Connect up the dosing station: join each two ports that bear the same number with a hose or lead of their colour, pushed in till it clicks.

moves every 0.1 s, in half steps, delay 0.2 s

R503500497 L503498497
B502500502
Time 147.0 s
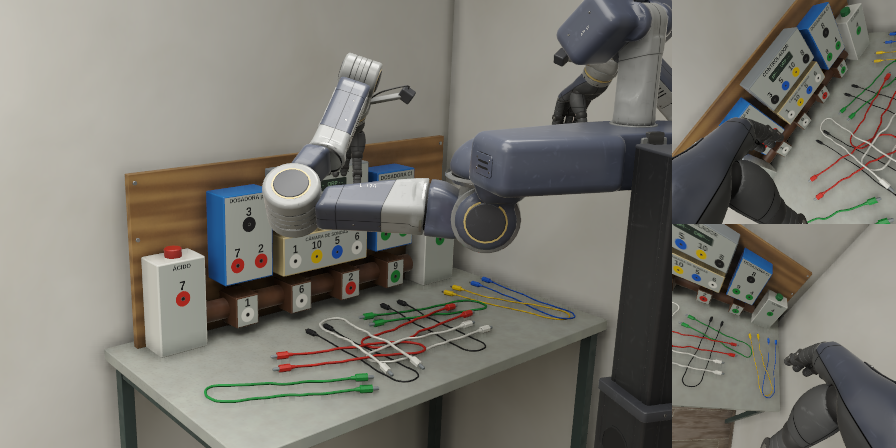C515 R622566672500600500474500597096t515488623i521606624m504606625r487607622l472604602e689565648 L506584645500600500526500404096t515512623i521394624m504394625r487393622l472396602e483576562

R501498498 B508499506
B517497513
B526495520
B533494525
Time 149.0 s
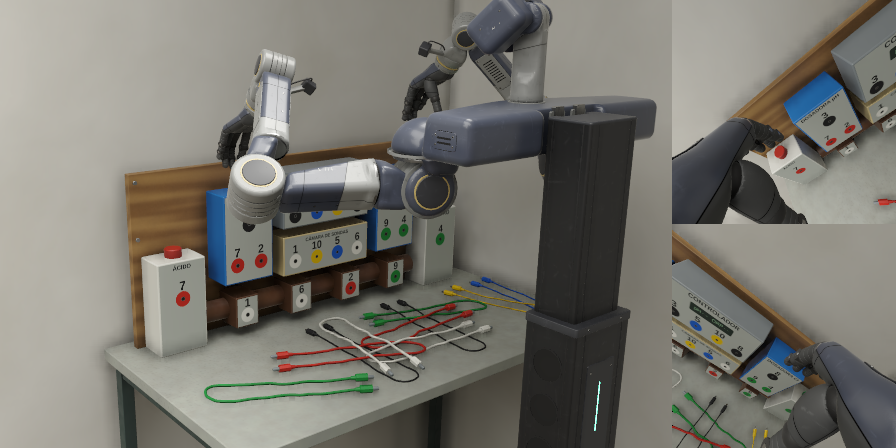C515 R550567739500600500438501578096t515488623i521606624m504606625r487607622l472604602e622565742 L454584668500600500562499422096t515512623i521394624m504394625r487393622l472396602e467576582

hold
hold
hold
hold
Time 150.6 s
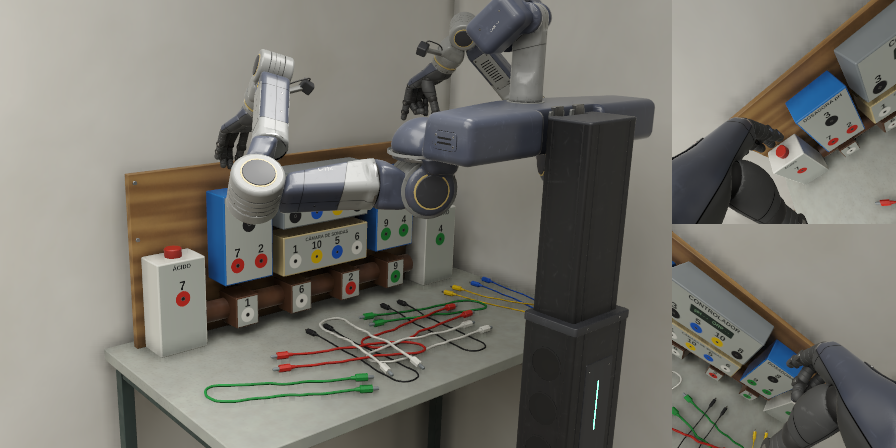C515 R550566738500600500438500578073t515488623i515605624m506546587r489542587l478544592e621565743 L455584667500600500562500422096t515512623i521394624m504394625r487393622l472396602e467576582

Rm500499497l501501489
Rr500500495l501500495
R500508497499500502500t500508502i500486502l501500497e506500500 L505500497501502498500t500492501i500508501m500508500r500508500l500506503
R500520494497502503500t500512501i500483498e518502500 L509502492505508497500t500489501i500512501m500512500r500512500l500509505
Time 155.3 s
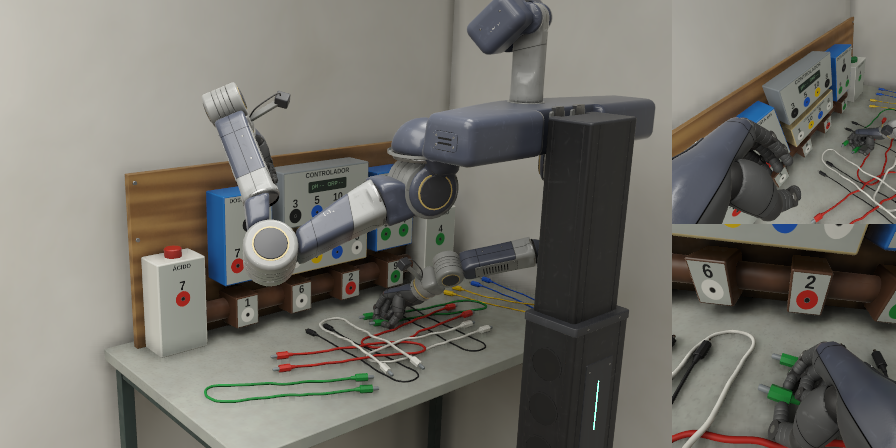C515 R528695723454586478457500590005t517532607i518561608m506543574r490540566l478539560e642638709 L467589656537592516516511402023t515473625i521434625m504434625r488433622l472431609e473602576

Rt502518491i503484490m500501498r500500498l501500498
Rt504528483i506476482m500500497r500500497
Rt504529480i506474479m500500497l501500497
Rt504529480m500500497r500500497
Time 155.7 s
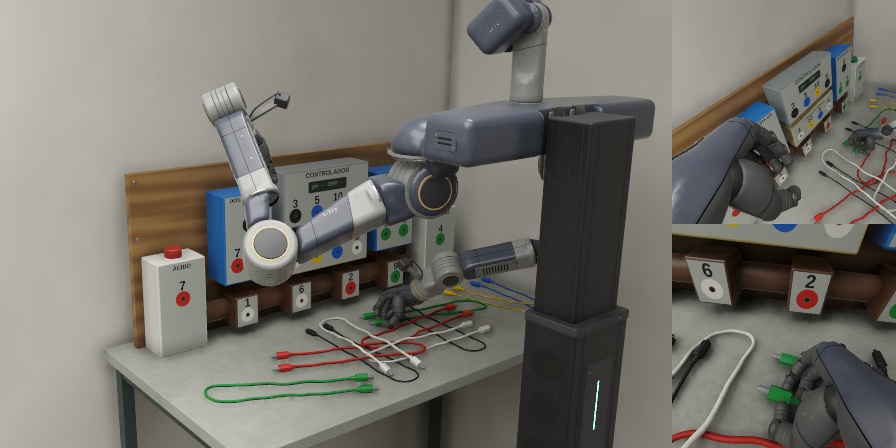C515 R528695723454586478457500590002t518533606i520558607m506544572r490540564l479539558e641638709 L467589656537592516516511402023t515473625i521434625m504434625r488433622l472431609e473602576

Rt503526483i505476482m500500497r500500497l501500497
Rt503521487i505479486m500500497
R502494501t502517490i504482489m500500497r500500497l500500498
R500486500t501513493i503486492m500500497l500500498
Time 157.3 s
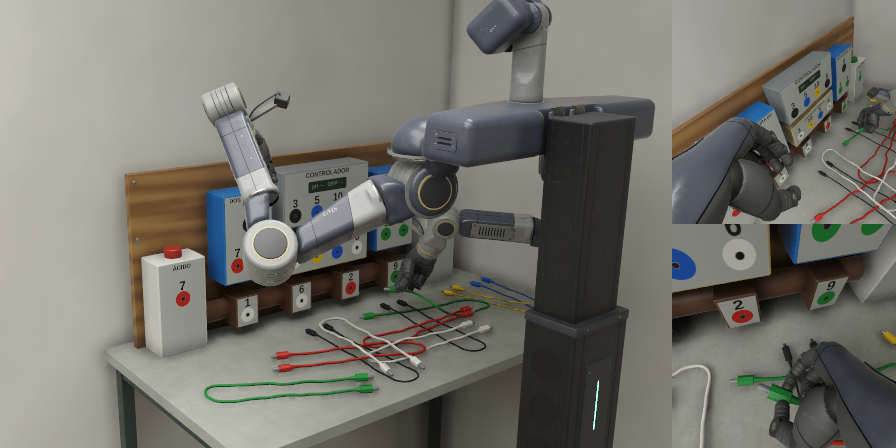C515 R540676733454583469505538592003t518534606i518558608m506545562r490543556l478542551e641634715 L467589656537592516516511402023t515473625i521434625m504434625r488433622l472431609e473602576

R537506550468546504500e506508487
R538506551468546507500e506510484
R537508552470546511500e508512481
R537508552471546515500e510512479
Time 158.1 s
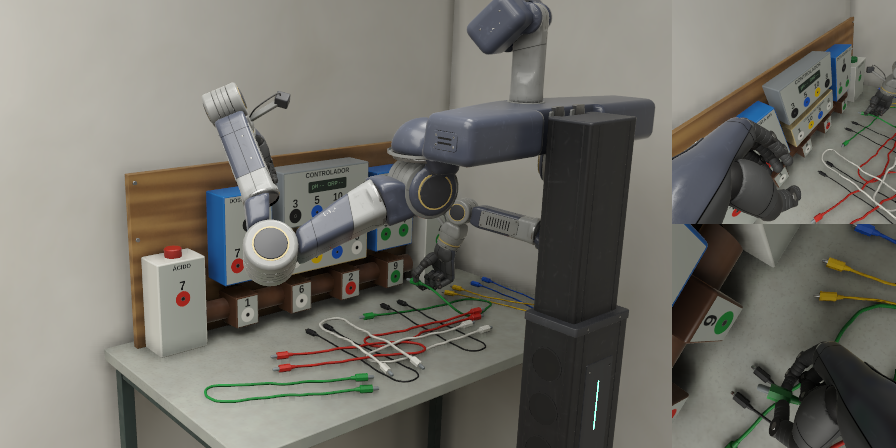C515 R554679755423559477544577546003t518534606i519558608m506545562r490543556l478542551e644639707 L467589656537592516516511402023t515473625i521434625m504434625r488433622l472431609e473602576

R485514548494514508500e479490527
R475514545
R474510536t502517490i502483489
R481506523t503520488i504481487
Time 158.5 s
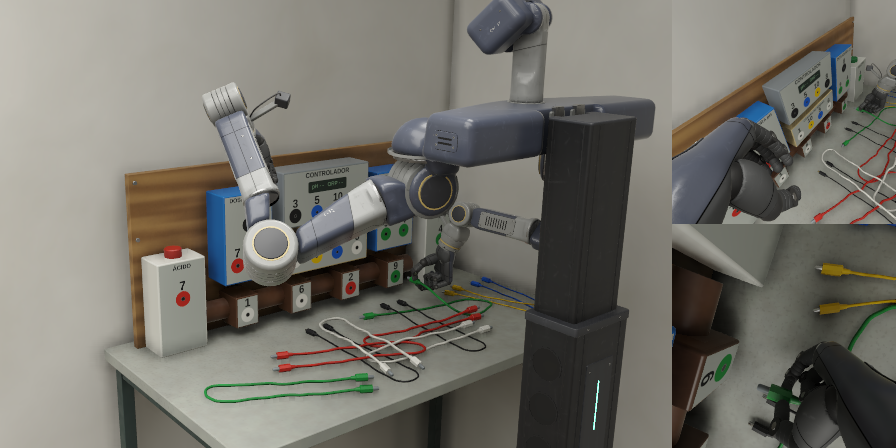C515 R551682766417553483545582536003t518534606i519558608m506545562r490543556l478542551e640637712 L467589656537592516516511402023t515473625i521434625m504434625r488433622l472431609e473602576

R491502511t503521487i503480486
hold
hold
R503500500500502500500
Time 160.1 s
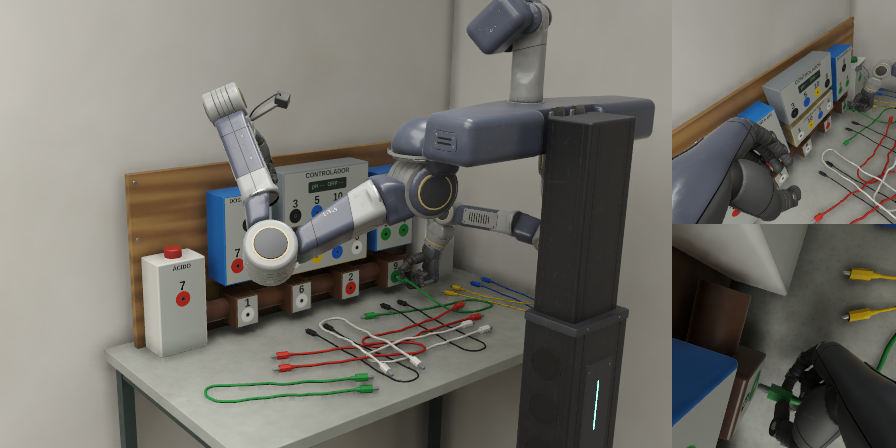C515 R545683773418555485549582531003t518534606i519558608m506545562r490543556l478542551e633633719 L467589656537592516516511402023t515473625i521434625m504434625r488433622l472431609e473602576

R496500507
R495498509
R495498509t503523485i504479485
R495498509500500500500t504525483i505477483
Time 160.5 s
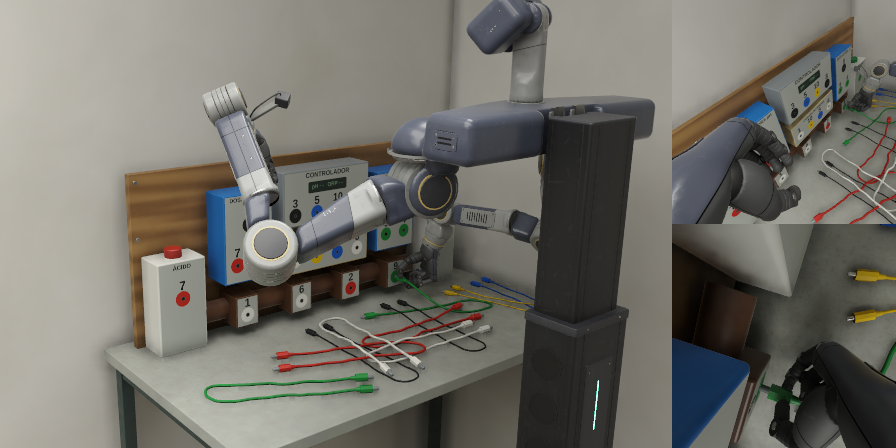C515 R544683774418555485549582531003t517534606i519558608m506545562r490543556l478542551e631632720 L467589656537592516516511402023t515473625i521434625m504434625r488433622l472431609e473602576

R496498507t505527481i506475480
Rt505528479i506474478
Ri507474479
hold
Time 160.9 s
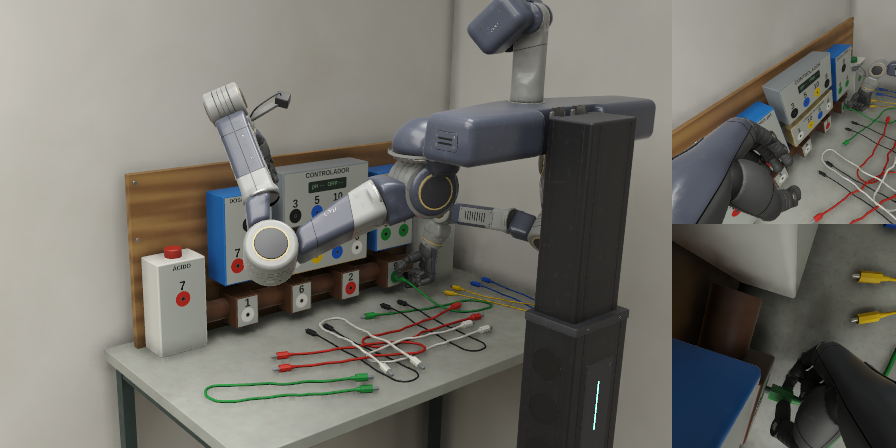C515 R543683775418555485549582531002t517535606i518558607m506545562r490543556l478542551e630632721 L467589656537592516516511402023t515473625i521434625m504434625r488433622l472431609e473602576

hold
R496498507
R494498510498502499500
R491496513
R489496517498502499500
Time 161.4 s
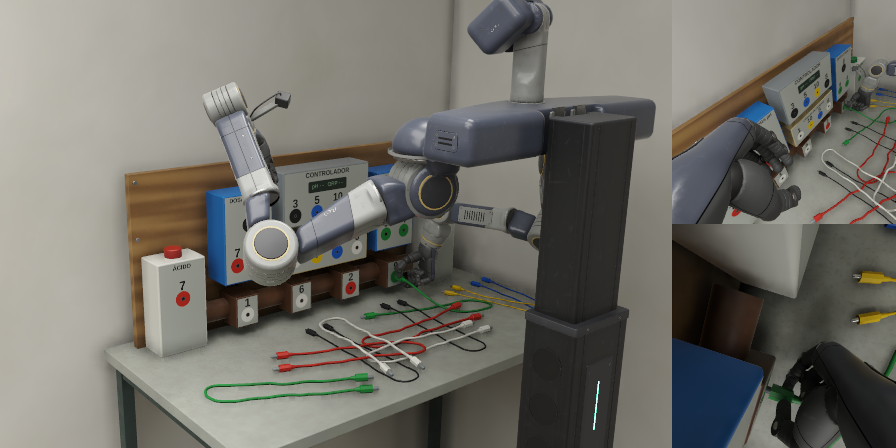C515 R543683775418555485550582530002t516535606i518559608m506545562r490543556l478542551e630631722 L467589656537592516516511402023t515473625i521434625m504434625r488433622l472431609e473602576

R487494518497502500500
R484494518497502500500
R486494517498502499500
R485494521
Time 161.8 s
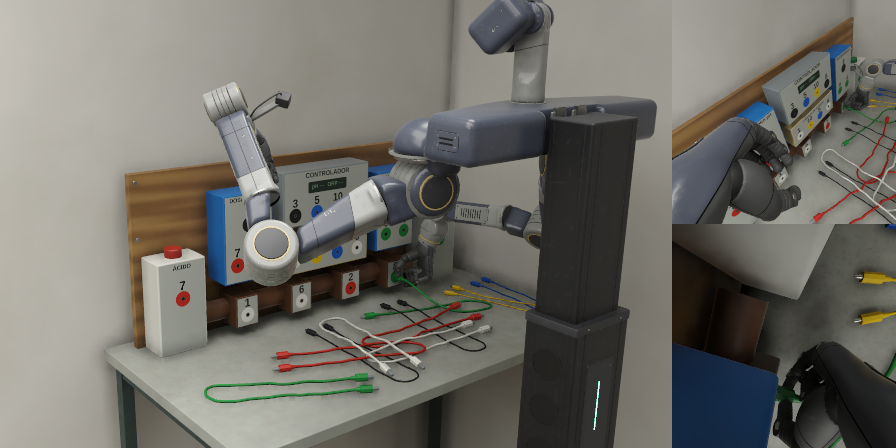C515 R542683776418556485551582527002t514536605i518560607m506545562r490543556l478542551e627629724 L467589656537592516516511402023t515473625i521434625m504434625r488433622l472431609e473602576

hold
R487494518502500501500
hold
hold
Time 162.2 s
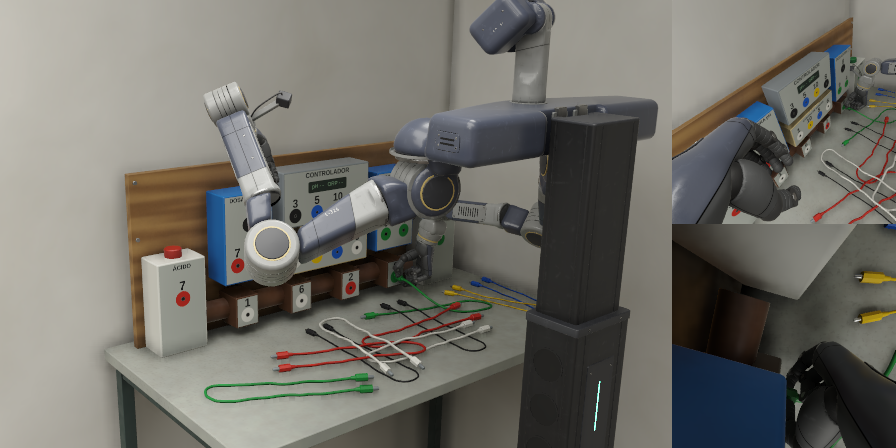C515 R542683777419557485552581526001t512537604i518560607m506545562r490543556l478542551e626629724 L468589655537592516516511402023t515473625i521434625m504434625r488433622l472431609e473602576

R491496513t507520488i505477486
R496498507t503507496i502491496e503494505
R502498504t500499500i500500501
R503498500t500498500i500502500
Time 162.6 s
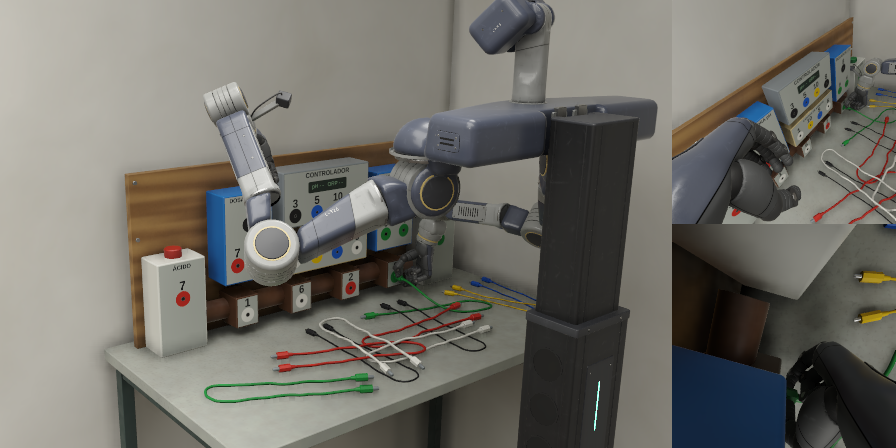C515 R542683777419556486552581526001t512536605i518560608m506545562r490543556l478542551e627629724 L467589656537592516516511402023t515473625i521434625m504434625r488433622l472431609e473602576

R508492494t500497500i499503500
R514484483t500496500i499503499
R524468468t502493500i499505499m500499505r500498504l501498503
R535456456t504495501m500498507l500499503
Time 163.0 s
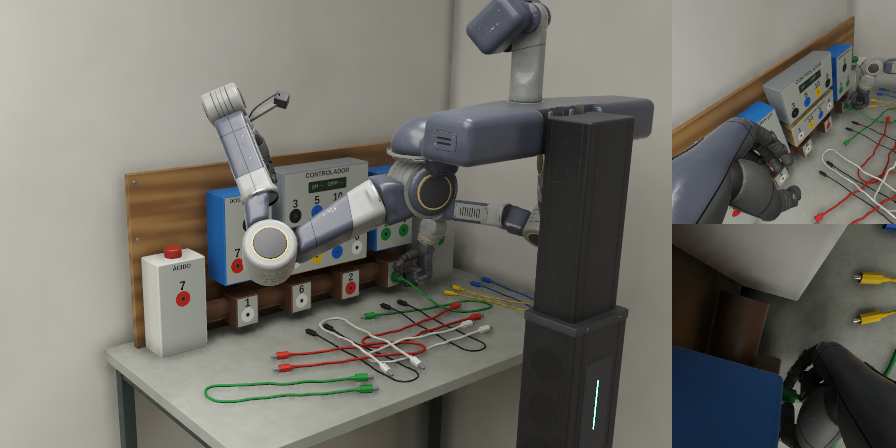C515 R543681776419556486552581526007t512533605i517565608m506545562r490543556l478542551e629630723 L467589657537592516516511402023t515473625i521434625m504434625r488433622l472431609e473602576

R544448443m500498507r500498507l501498505e549514471
R552448436t503499501i500499500m500500506r500500504e554516465
R556448432m500500505r500500503l500500502e551518459
R554450433r500500502l500500502e544518458
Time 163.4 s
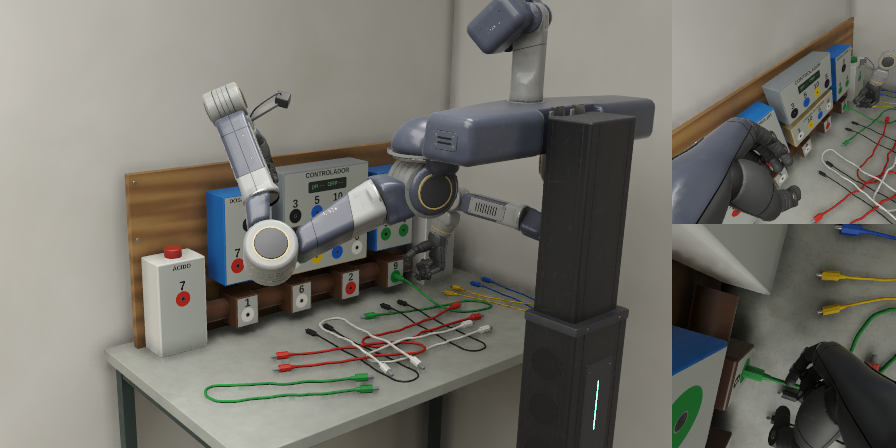C515 R552671765419556486552581527013t516528606i517568607m506543571r490541562l478540556e640633717 L467589656537592516516511402023t515473625i521434625m504434625r488433622l472431609e473602576

R543460447r500500502
R530472462t501500500r500500502
R514486480r500500502l501500501
R505496494l501500501
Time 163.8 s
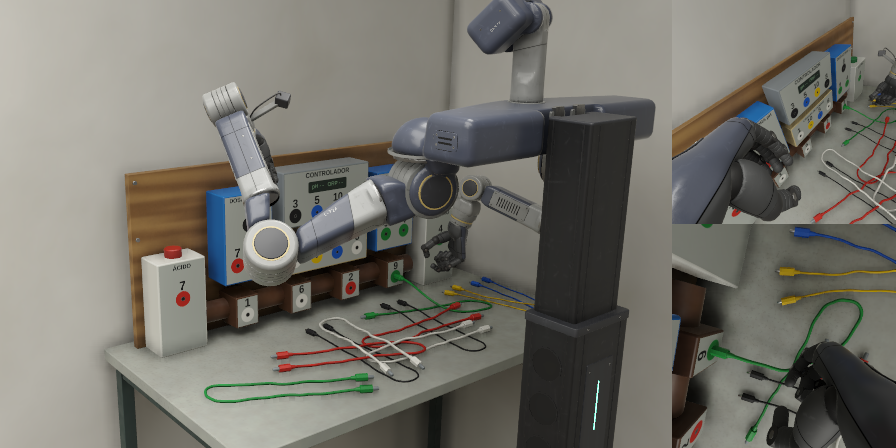C515 R561662753419556486552581527013t517527606i517567608m506543574r490541564l478540558e647637708 L467589656537592516516511402023t515473625i521434625m504434625r488433622l472431609e473602576

Rr500499501
Rl500500501
hold
R497500495503496497500
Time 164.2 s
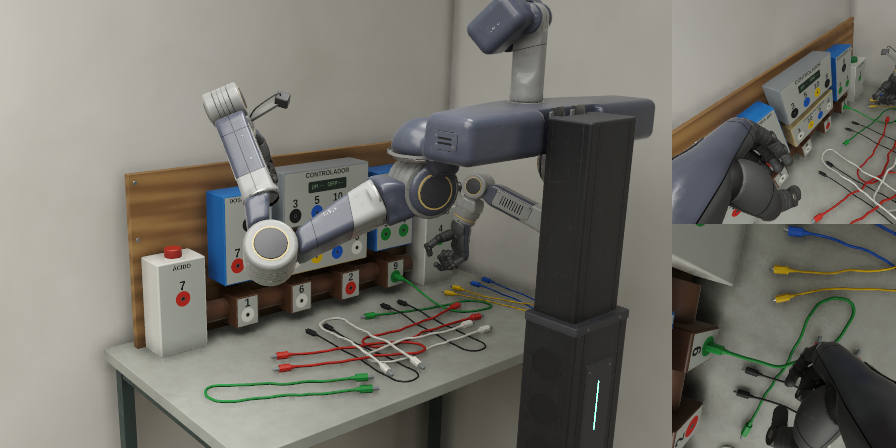C515 R561662752419556486552581526013t517527606i517567608m506543574r490540566l479539559e648637708 L467589656537592516516511402023t515473625i521434625m504434625r488433622l472431609e473602576

R488500490508488491500
R475502484513478482500
R464504477517470477500
R457506471524464475500e466468552
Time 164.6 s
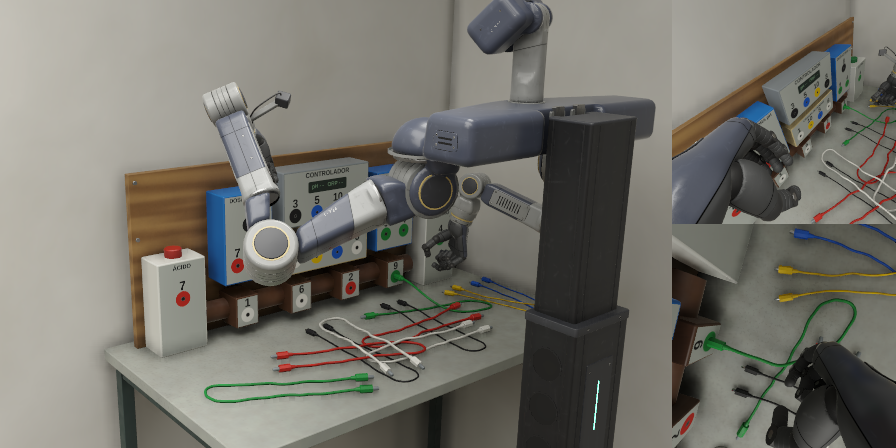C515 R559662750424563482555576535013t517527606i517567608m506543574r490540566l479539559e646635712 L467589656537592516516511402023t515473625i521434625m504434625r488433622l472431609e473602576

R452506467529460475500e460466553
R449506464534458476500e453470546
R450508463535458480500e449474538
R453508465536458483500e454478529
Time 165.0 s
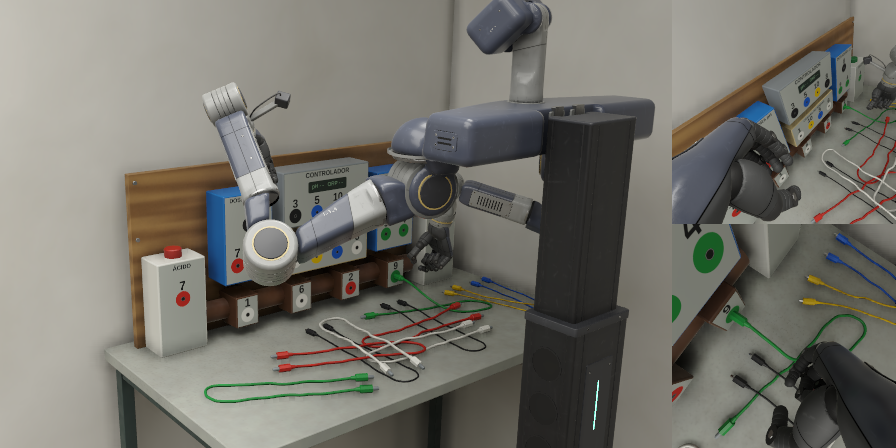C515 R549665744444580477552555565013t517527606i517567608m506543574r490540566l479539559e637628723 L467589656537592516516511402023t515473625i521434625m504434625r488433622l472431609e473602576

R456512468536456489500e461482522
R459518471532454496500e478488513
R467524474530452502500e498494506
R473528479528450508500e516496500
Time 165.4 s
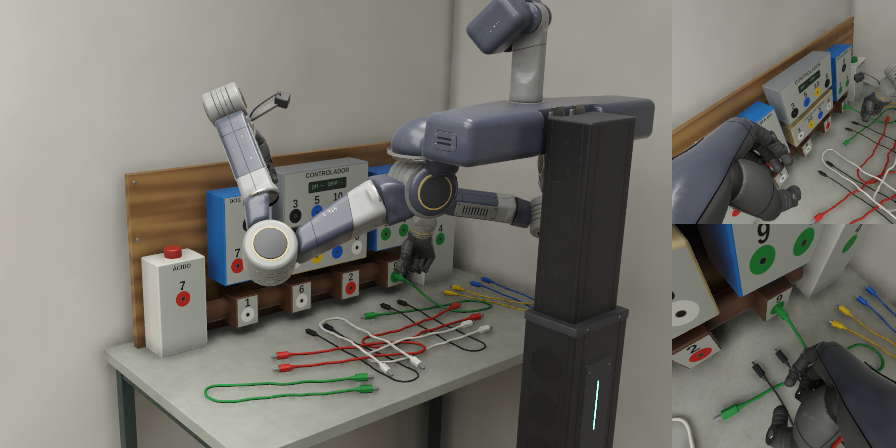C515 R539668737459590484530530591013t517527606i517567608m506543574r490540566l479539559e629624728 L467589656537592516516511402023t515473625i521434625m504434625r488433622l472431609e473602576

R476532482524448512500e528496498
R476536485518448516500e535496496
R478536486517448517500e535494496
R481532489514452517500e531494498
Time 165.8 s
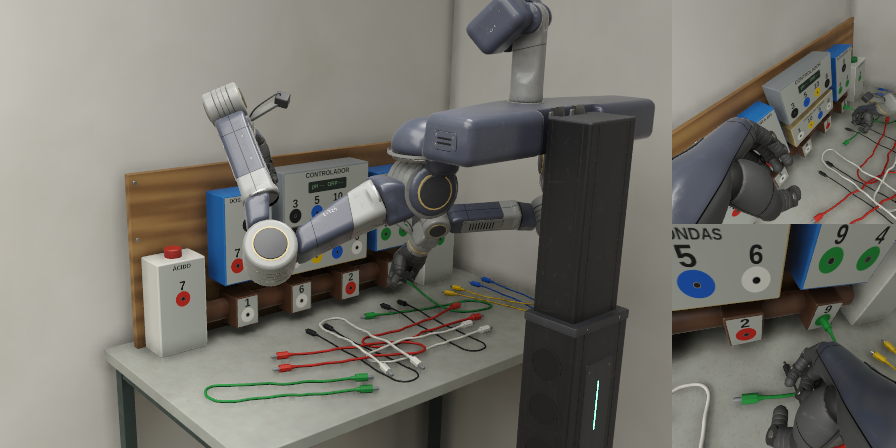C515 R532675733458590484490513599013t517527606i517567608m506543574r490540566l479539559e634623728 L467589656537592516516511402023t515473625i521434625m504434625r488433622l472431609e473602576

R484526491511458518500e524492500
R490518494507472514500
R495510496503484508500
R498504499502492504500
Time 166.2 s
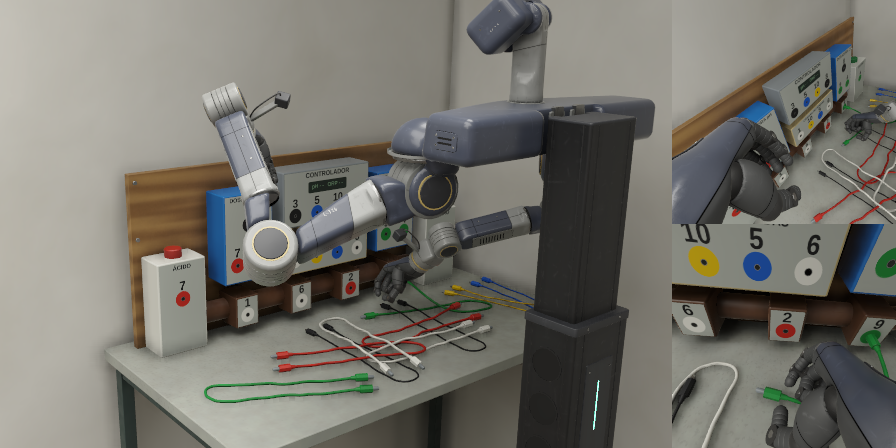C515 R528681730454586479460501592013t517527606i517567608m506543574r490540566l479539559e639622728 L467589656537592516516511402023t515473625i521434625m504434625r488433622l472431609e473602576

hold
hold
R501500498
R500502500
R496508505
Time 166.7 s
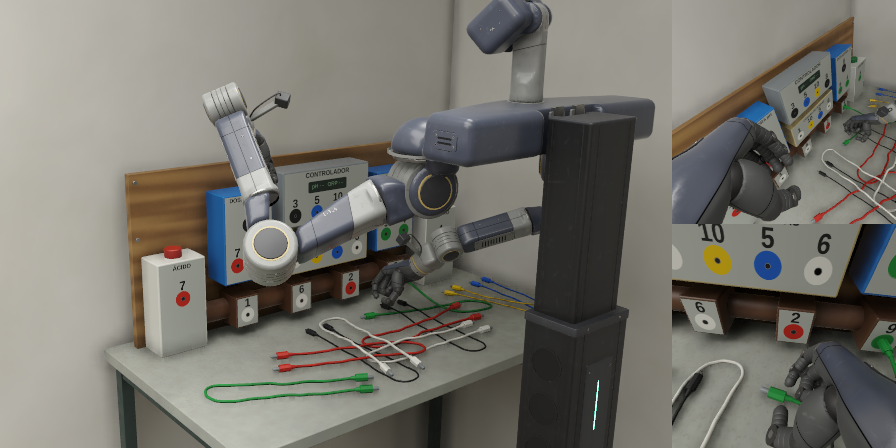C515 R528682730454586478456500590013t517527606i517567608m506543574r490540566l479539559e640622727 L467589656537592516516511402023t515473625i521434625m504434625r488433622l472431609e473602576

R492518509
R487530515
R484540518
R488542514e477514496
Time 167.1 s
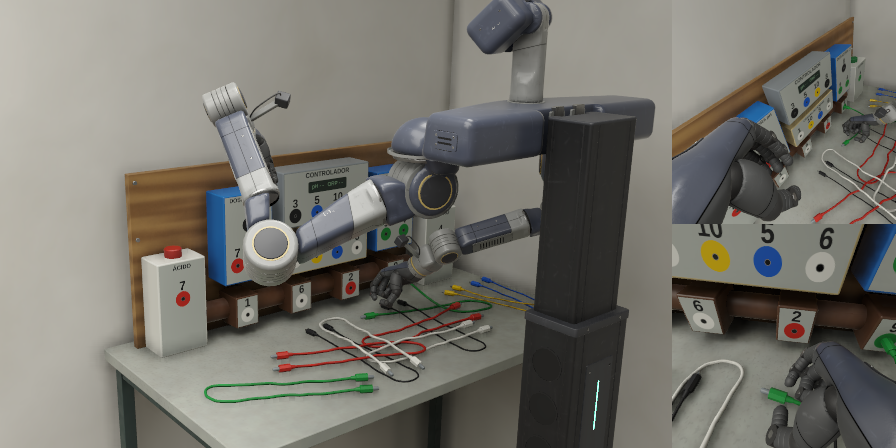C515 R526685732454586477456500590013t517527606i517567608m506543574r490540566l479539559e637623727 L467589656537592516516511402023t515473625i521434625m504434625r488433622l472431609e473602576

R494536508t500504500i500496500
R497526503t500505500i501495500
R500516500
R503508500i501495500
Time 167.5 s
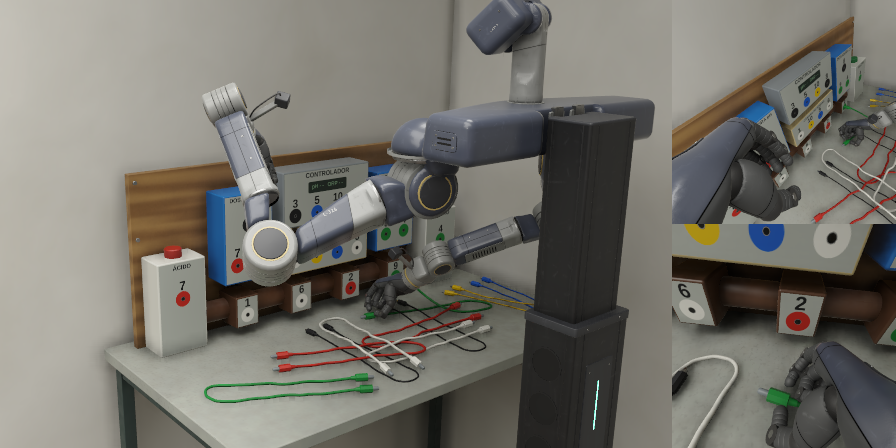C515 R523694735454586477456500590010t517529606i517565608m506543574r490540566l479539559e634626725 L467589656537592516516511402023t515473625i521434625m504434625r488433622l472431609e473602576

Ri500495500
Rt500496500i500495500
Rt501504498i501494497
Rt502517492i504484490m500500498r500501498l500500498
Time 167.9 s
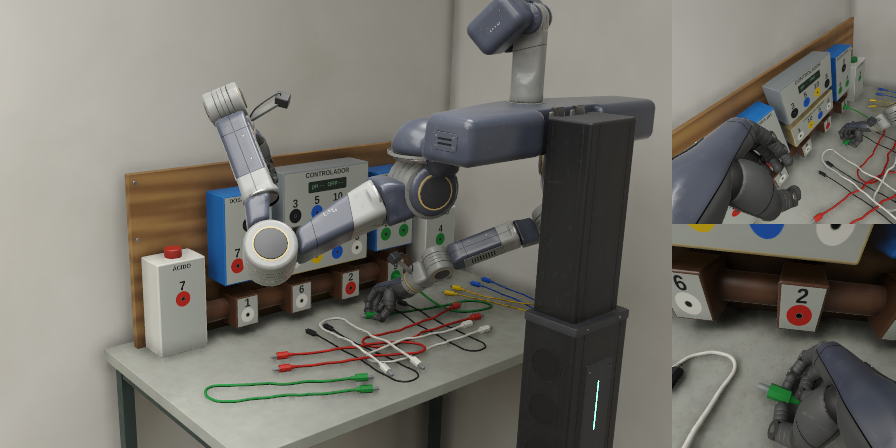C515 R523695735454586478456500590005t517532606i518560608m506543573r490540566l479539559e634627725 L467589656537592516516511402023t515473625i521434625m504434625r488433622l472431609e473602576

Rt504528484i506477482m500500497r500500497
Rt504529480i506475480m500500497r500500497l501500497
Rt504529480m500500497r500500497
Rm500500497r500500497l501501498
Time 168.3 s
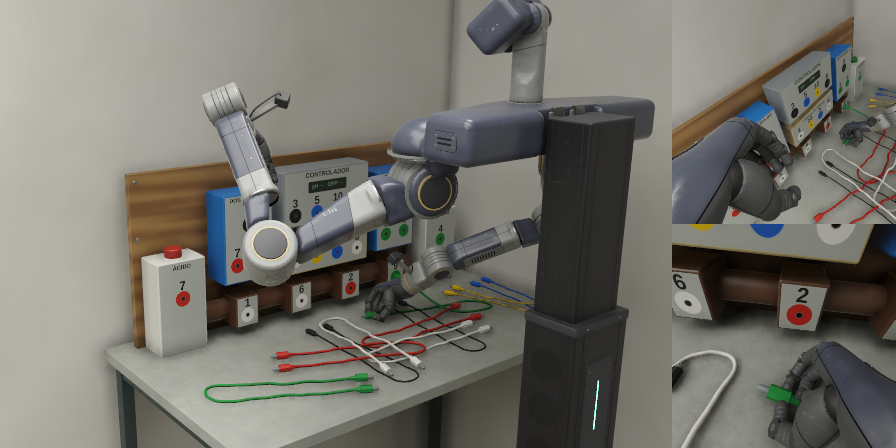C515 R523695735454586478456500590002t518534606i518558607m506543571r490540564l478540558e634627725 L467589656537592516516511402023t515473625i521434625m504434625r488433622l472431609e473602576

Rm500500497r500500497l501501498
Rm500500497r500500497l500500498
Rm500500497l500500498
R501494498i507473479m500500497r500501497l500500498
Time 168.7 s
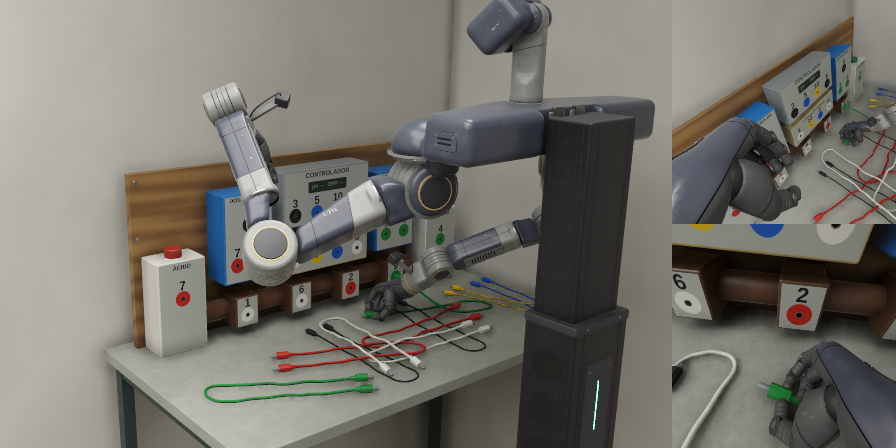C515 R523695735454586478457500590001t518535606i518559607m506543567r490540560l479540555e634627725 L467589656537592516516511402023t515473625i521434625m504434625r488433622l472431609e473602576

R501484498
R503466500m500501498l500501498
R503448500
R507434501500504500500m500501499r499501499e506464524
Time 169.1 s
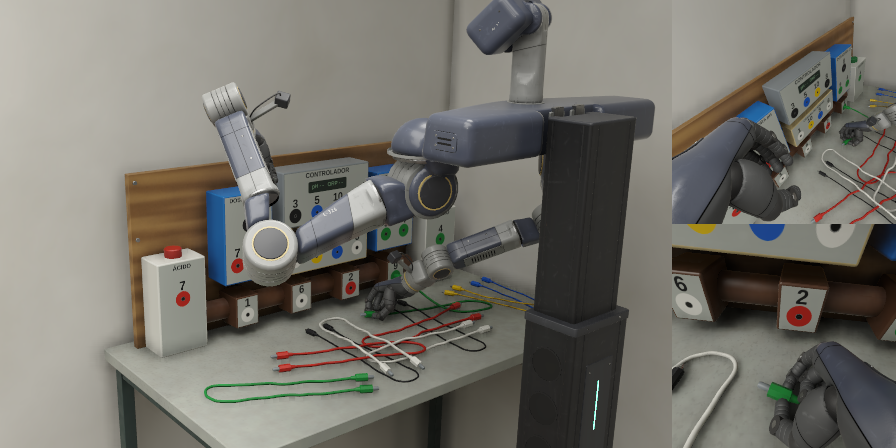C515 R523693734454586478457500590001t518535606i518559607m506543564r490541557l479540553e634625726 L467589656537592516516511402023t515473625i521434625m504434625r488433622l472431609e473602576

R513424503500512497500e509464523
R526422509498524496500e512476513
R541426514495536493500r500502499e513490503
R549432516495546490500e506498500
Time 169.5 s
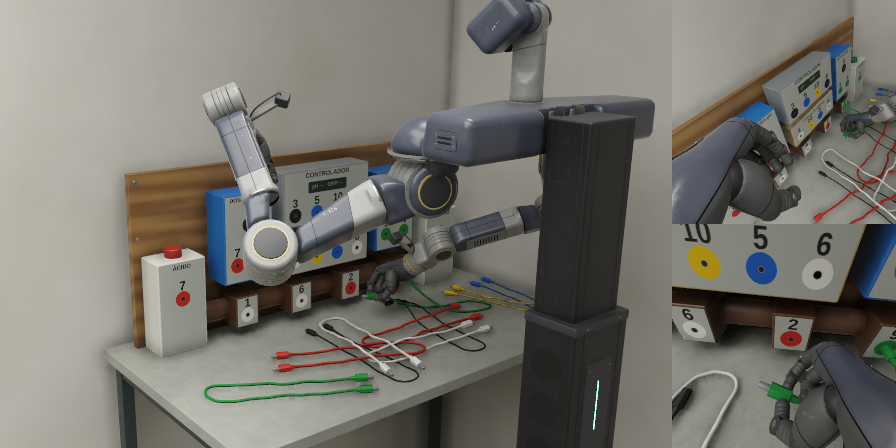C515 R525678735453586481463501593001t518535606i518559607m506545563r490542556l478541551e637619730 L467589656537592516516511402023t515473625i521434625m504434625r488433622l472431609e473603576

R555436518495552490500e497502500
R556440521494556492500e489502501
R554444523491556492500e482502503
R549450523492556494500e472504505
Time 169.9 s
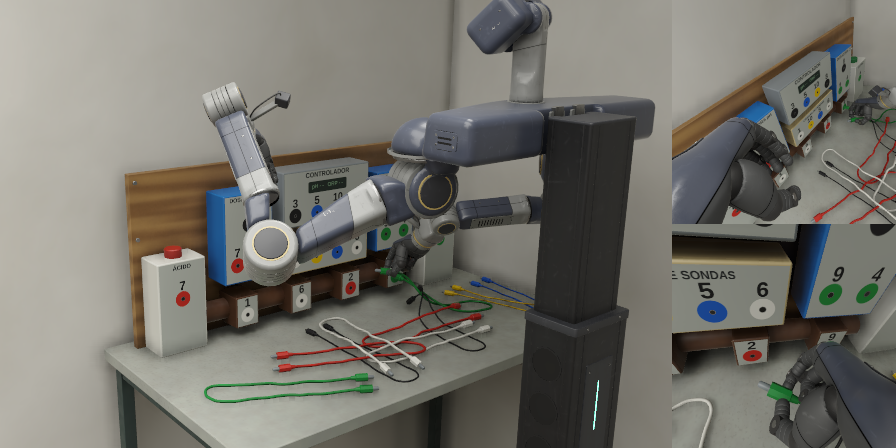C515 R536664740454588494497506600001t518536606i518559607m506545563r490543556l478541551e638619730 L467589656537592516516511402023t515473625i521434625m504434625r488433622l472431609e473602576

R539458525494556495500e461504506
R530468526494556498500e456504505
R523474528493558499500e452504504
R518480528494556500500e451504502
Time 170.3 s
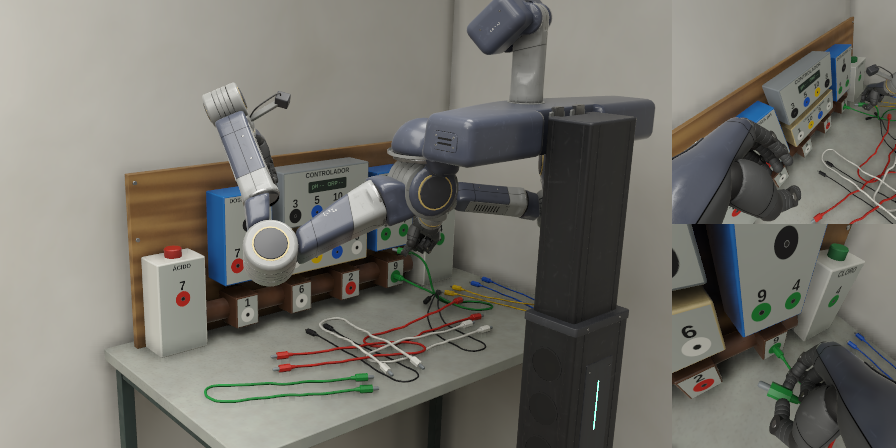C515 R545654746457590507538511592001t518536606i518559607m506545563r490543556l478541551e631620730 L467589656537592516516511402023t515473625i521434625m504434625r488433622l472431609e473602576

R514482530496550502500e455500504
R504490535497540500500
R492498540497528500500
R481506541500516500500
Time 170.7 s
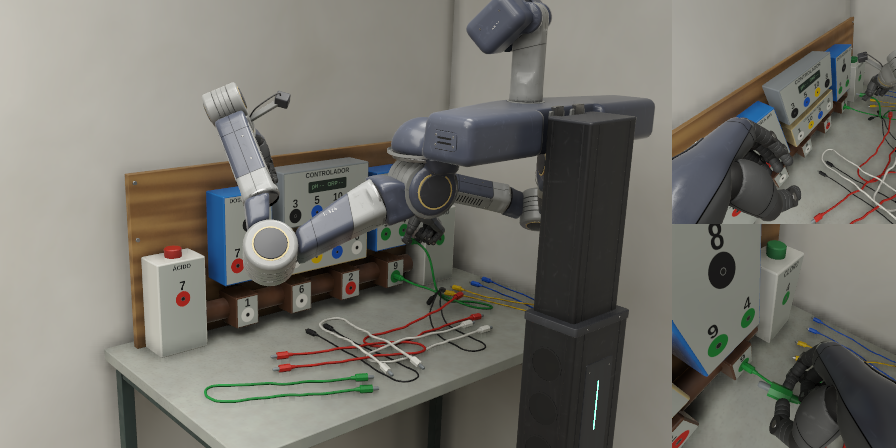C515 R549650753462590520570515569001t518536606i518559607m506545563r490543556l478541551e622620731 L467589656537592516516511402023t515473625i521434625m504434625r488433622l472431609e473602576

R473510540500508500500
R476510535500502500500
R483506523e486488507
R492502512
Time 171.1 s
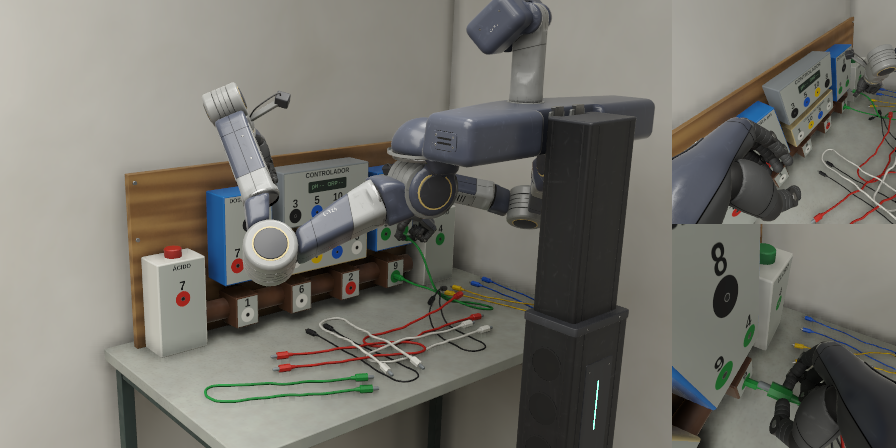C515 R544651762464591523578515561001t518536606i518559607m506545563r490543556l478541551e615619732 L467589656537592516516511402023t515473625i521434625m504434625r488433622l472431609e473602576

hold
hold
hold
hold
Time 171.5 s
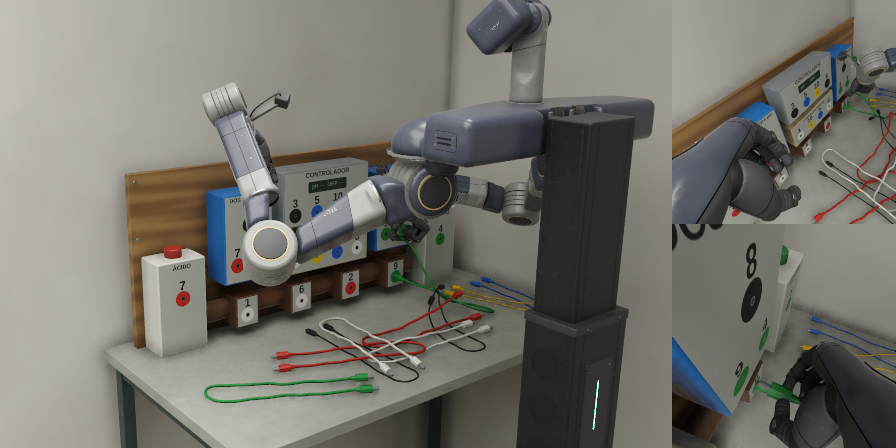C515 R542652764464590523578515561001t518536606i518559607m506545563r490543556l478541551e615618733 L467589656537592516516511402023t515473625i521434625m504434625r488433622l472431609e473602576

hold
R492500506495504493500
R484500510492508485500
R485498508493506489500
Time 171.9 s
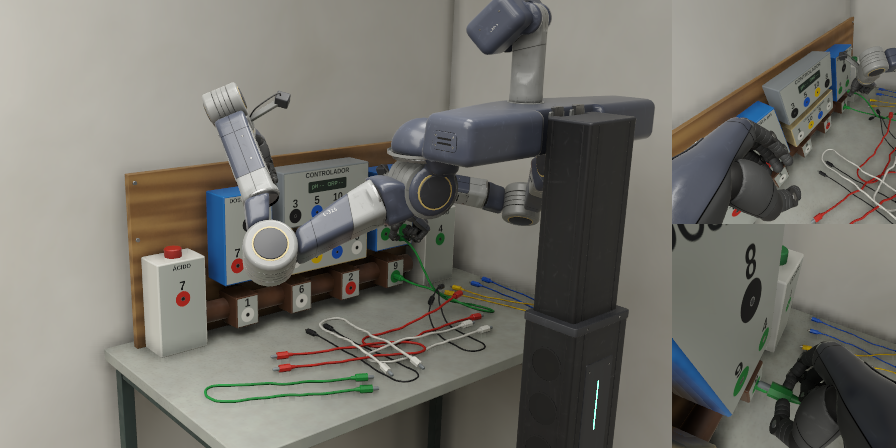C515 R542652765465591523578515561001t518536606i518559607m506545563r490543556l478541551e613617733 L467589656537592516516511402023t515473625i521434625m504434625r488433622l472431609e473602576

R490498505
R498498506
R502498504
R500498506
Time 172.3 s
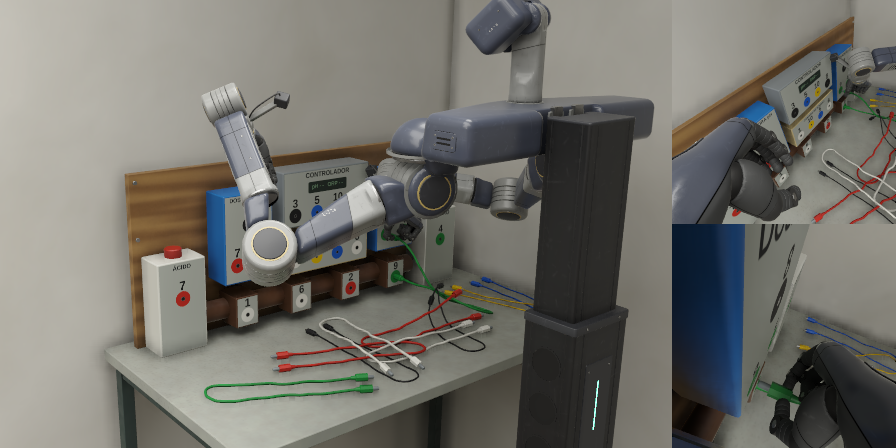C515 R539652766471594520581512558001t518536606i518559607m506545563r490543556l478541551e607615733 L467589656537592516516511402023t515473625i521434625m504434625r488433622l472431609e473602576

R498498506
R495498506
R495498506
R496498507
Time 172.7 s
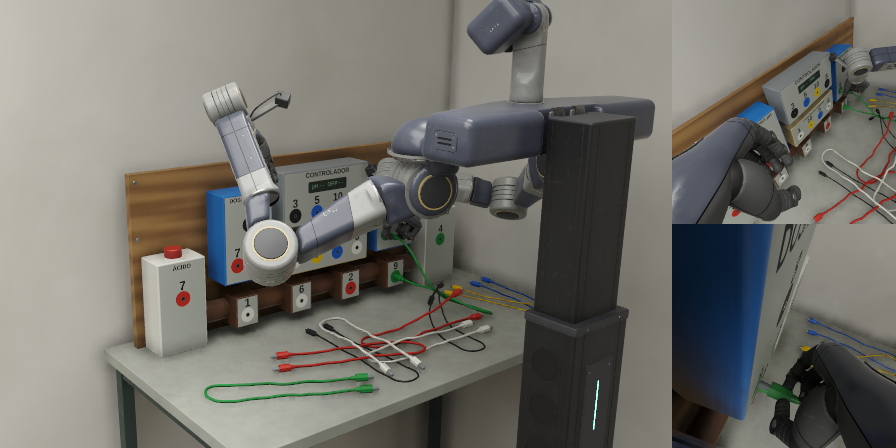C515 R538652768471594521581512558001t518536606i518559607m506545563r490543556l478541551e606614733 L467589656537592516516511402023t515473625i521434625m504434625r488433622l472431609e473602576

R495498509
hold
hold
R503500500
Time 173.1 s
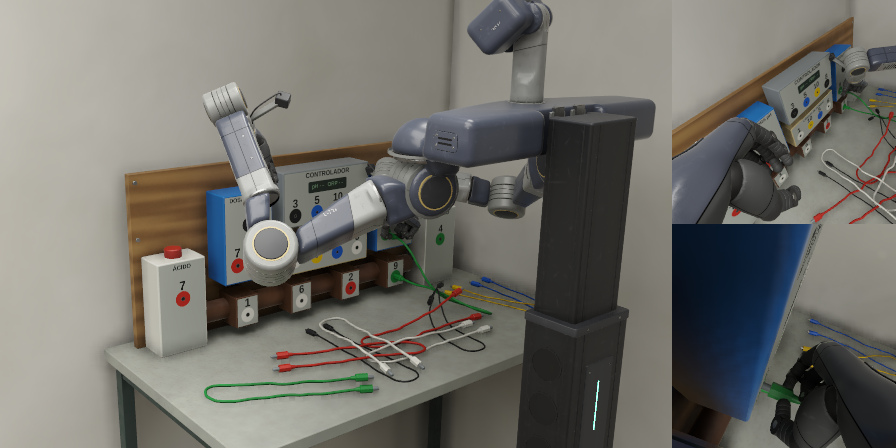C515 R537652769471594520581512558001t517536605i518559607m506545563r490543556l478541551e606614733 L467589656537592516516511402023t515473625i521434625m504434625r488433622l472431609e473602576

R509500489
R514498483
R517498480
R520498480e510502501
